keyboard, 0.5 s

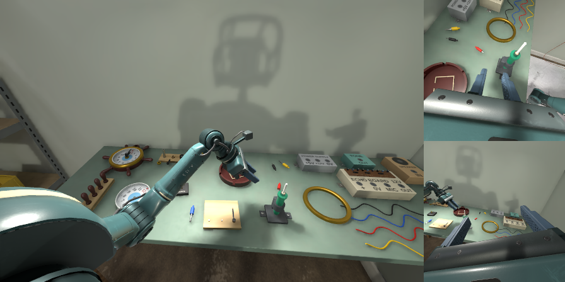R 438 188 9, -1 7 100, 93 -37 3, 110. L 144 414 410, 70 71 1, 2 0 -100, 34. Base. Head 28 34. Camera 566, 0 55 83, 100 0 0

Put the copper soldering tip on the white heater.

L> a96 f17 w79 q18
